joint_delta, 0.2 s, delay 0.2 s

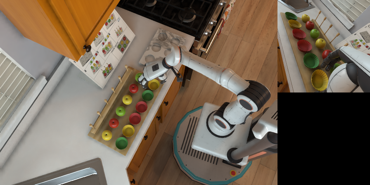R joints 25 -10 124 26 58 -92, 503 -65 49, 2 2 -100, 87 49 2, 78, tips 21 17 177, 34 116 178, 9 116 178, -14 57 94, -30 55 85. Torso joints 408. Base. Camera 274 475 1460, 19 -30 -93, -93 -35 -8

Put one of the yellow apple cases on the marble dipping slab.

R501503505508492494499t499500500i500499500m500500500r500500500l500500500
